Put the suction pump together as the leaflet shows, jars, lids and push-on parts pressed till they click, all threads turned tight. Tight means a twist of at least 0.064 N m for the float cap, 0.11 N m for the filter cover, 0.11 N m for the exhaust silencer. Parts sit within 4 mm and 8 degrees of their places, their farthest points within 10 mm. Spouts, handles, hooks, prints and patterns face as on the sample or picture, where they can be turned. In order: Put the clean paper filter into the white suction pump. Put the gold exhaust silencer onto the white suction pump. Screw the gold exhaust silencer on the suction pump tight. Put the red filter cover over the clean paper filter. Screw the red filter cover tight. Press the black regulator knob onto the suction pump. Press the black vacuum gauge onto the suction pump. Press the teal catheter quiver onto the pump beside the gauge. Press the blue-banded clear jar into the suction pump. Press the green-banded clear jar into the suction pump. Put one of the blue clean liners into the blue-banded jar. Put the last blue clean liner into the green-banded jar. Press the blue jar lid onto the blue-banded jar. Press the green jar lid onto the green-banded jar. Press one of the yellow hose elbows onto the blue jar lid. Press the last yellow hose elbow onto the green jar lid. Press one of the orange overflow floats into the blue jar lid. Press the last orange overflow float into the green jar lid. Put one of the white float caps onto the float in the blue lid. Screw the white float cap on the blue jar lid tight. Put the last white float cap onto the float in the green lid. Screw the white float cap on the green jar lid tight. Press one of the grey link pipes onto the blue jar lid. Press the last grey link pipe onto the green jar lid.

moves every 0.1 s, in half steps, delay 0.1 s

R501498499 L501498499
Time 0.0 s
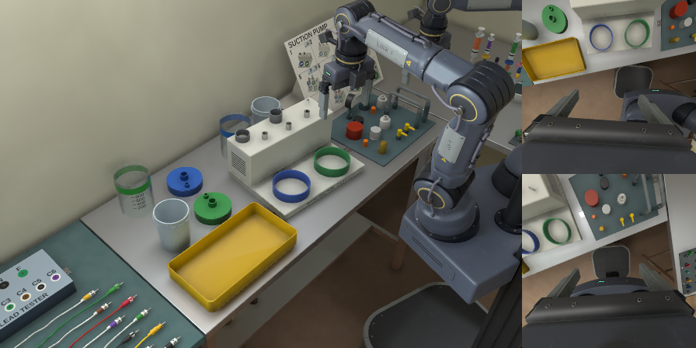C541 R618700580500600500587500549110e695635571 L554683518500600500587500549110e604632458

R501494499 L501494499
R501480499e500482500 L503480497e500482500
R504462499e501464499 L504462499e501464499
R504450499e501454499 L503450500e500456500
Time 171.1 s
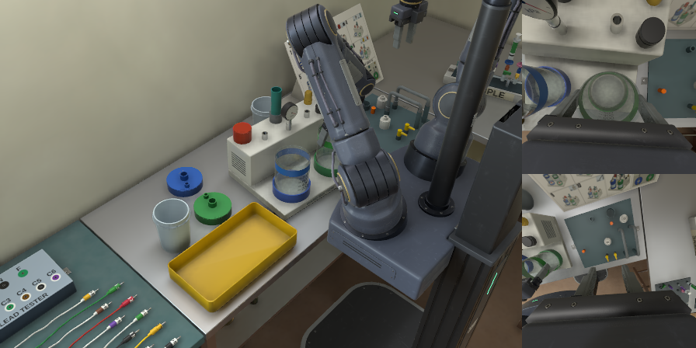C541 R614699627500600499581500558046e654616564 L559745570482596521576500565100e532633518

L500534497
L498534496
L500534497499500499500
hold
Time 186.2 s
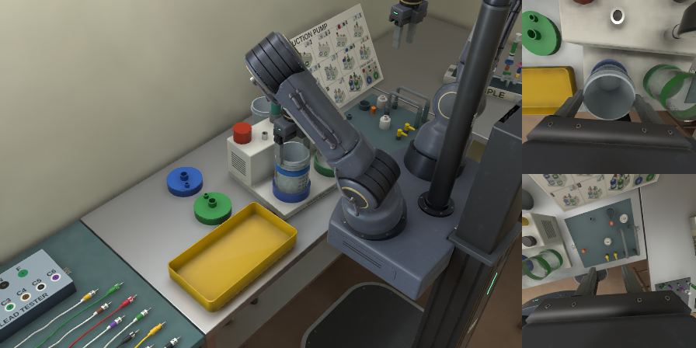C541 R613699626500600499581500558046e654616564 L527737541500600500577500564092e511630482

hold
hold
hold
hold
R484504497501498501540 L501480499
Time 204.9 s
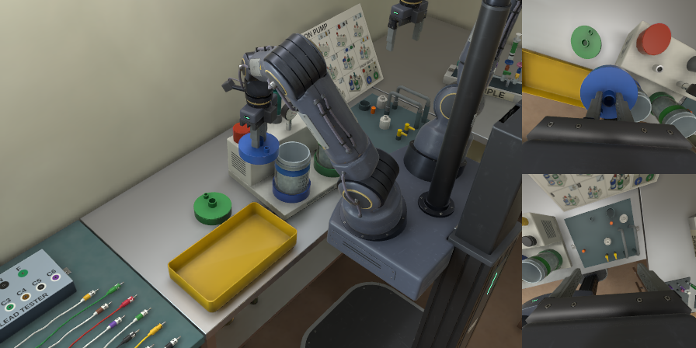C541 R614698626500600500581500558103e654616564 L509719535500600500551500586024e521622467

L592494529501490499500
L572500527501488499500
L551504521500488500500
L529510512
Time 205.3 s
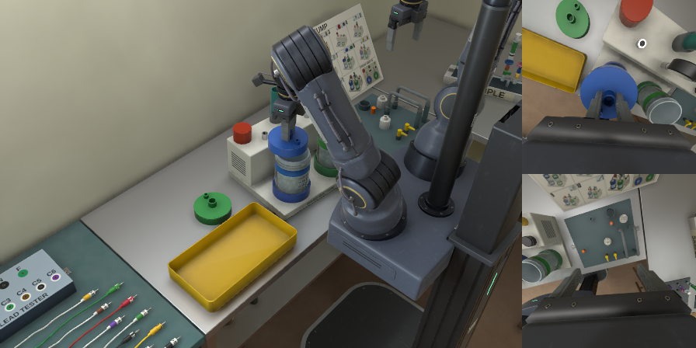C541 R614698626500600500581500558103e654616564 L525719540500600500543501590024e523621473

L515516508501498499500
L506524502501498499500
L501526499
L500518497
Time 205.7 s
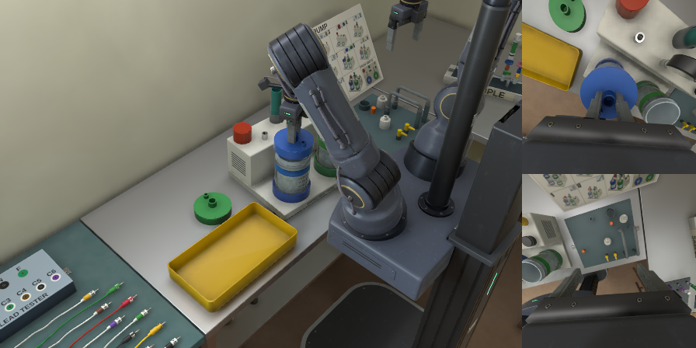C541 R614698626500600500581500558103e654616564 L527724542500600500542500591024e521623476

hold
hold
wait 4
L500502500500502500500
L500508500
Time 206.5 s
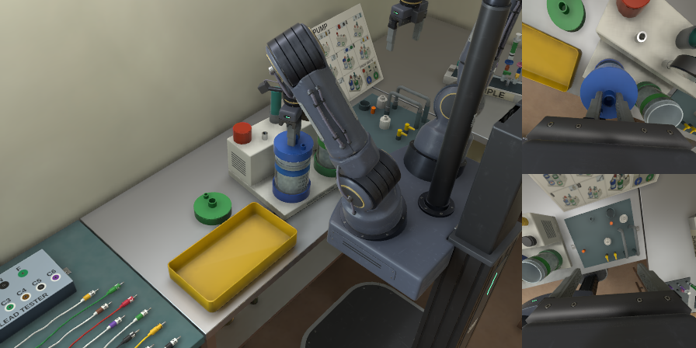C541 R614698626500600500581500558103e654616564 L527725542500600500542500591024e520623477

L500516500500502500500
L501524499e484510515
L501526499e484512515
L501524499e488510513
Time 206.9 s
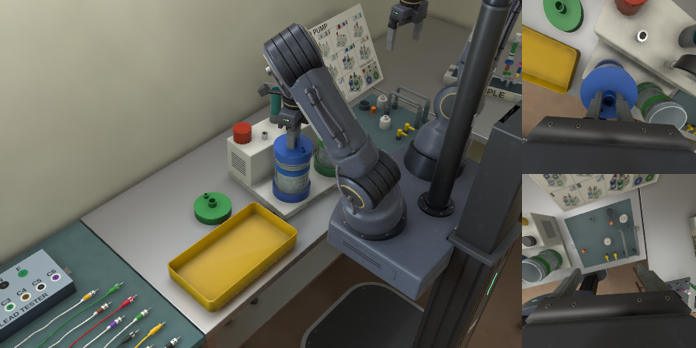C541 R614698626500600500581500558103e654616564 L527729542500600500543500590024e518625480

L503514497
hold
hold
hold
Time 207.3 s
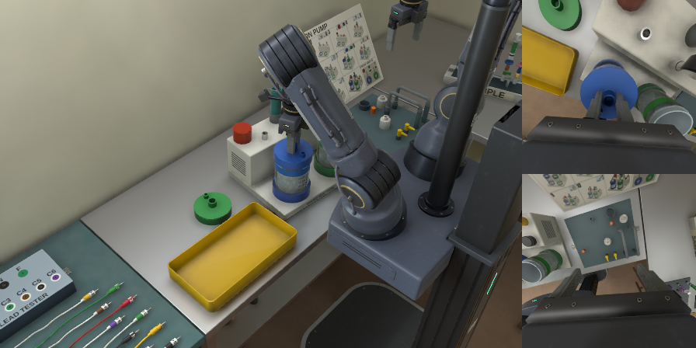C541 R614698626500600500581500558103e654616564 L527732542500600500543500590024e517625481

L500510497
L501520499
L501524499
L501532499
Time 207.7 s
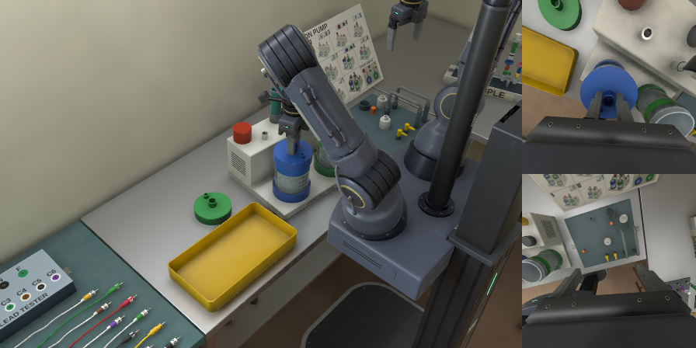C541 R614698626500600500581500558103e654616564 L527733542500600500543500590024e516626482

L501534499
hold
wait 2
L501522499
L501512499
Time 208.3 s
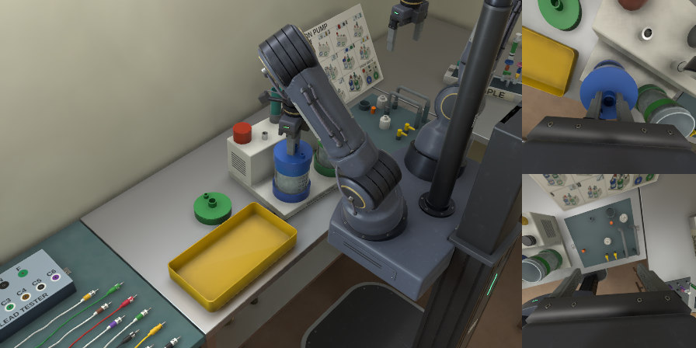C541 R614698626500600500581500558103e654616564 L527733542500600500543500590024e517626482

L501504499
L501496499
hold
L501494499
